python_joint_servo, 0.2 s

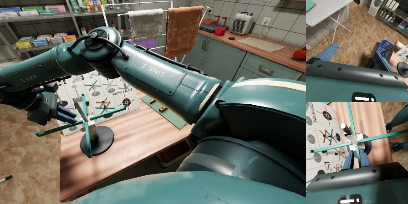R joints 100 -7 -117 52 -73 102 161, 512 -42 188, -14 -45 -88, -95 31 0, 19. L joints 59 121 -54 138 -108 44 47, 375 444 328, 76 14 -63, 18 -98 0, 110. Torso joints 472. Base. Head -43 44. Camera 89 -57 554, 53 -50 -69, -69 -73 0
right.servo_j([1.747, -0.129, -2.042, 0.901, -1.273, 1.773, 2.813])
right.gripper.move(0.019)
left.servo_j([1.027, 2.119, -0.938, 2.402, -1.882, 0.763, 0.823])
left.gripper.move(0.110)
torso.move(0.472)
base.move(0.000, 0.000, 0.000)
head.move(-0.759, 0.760)

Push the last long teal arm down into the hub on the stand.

right.servo_j([1.782, -0.144, -2.037, 0.937, -1.296, 1.784, 2.732])
right.gripper.move(0.020)
left.servo_j([1.027, 2.118, -0.938, 2.402, -1.883, 0.764, 0.824])
